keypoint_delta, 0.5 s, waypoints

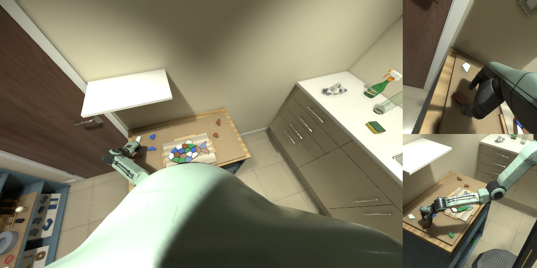R -481 912 398, 1 100 0, 6 0 100, 28, tips 19 24 149, 20 89 150, 8 53 89, -13 48 80. Base. Camera 986, 0 85 53, 100 0 0

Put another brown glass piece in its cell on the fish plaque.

R500512500500500506499499497t500502500i500498500m500500500r500500500 B500500500
